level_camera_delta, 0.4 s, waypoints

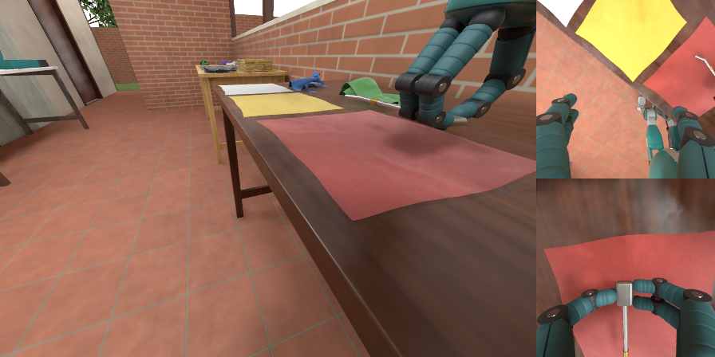R 197 65 205, 1 100 1, -97 1 -25, 18, tips 0 -19 129, 12 16 130, -12 15 130. L -72 -119 408, 0 100 0, 83 0 -57, 126, tips 0 75 145, 12 -74 147, -12 -74 147. Base. Head 34 34. Camera 108, 0 56 83, 100 0 0

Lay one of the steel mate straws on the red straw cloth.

R437515485500500500485t500505498i500495498m500495498 L500500500 B500500500 E500500
